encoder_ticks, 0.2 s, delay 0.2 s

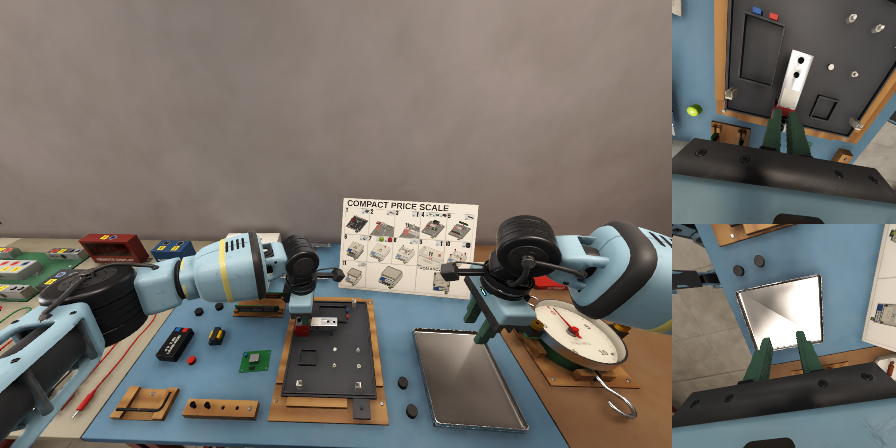R joints 95 59 -84 120 -92 92 150, 388 -265 185, 0 1 -100, 100 1 0, 33. L joints 85 24 -88 89 77 -86 -22, 472 90 79, -1 0 -100, -100 -4 1, 9. Torso joints 506. Base. Camera 118 3 601, 84 3 -55, 3 -100 0
3124,2715,1094,3413,1000,3095,3760,33,3020,2316,1046,3060,2922,1071,1799,9,506,0,0,2048

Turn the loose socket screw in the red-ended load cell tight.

3123,2716,1094,3414,1000,3094,3760,33,3037,2323,1021,3074,2936,1090,1406,6,506,0,0,2048
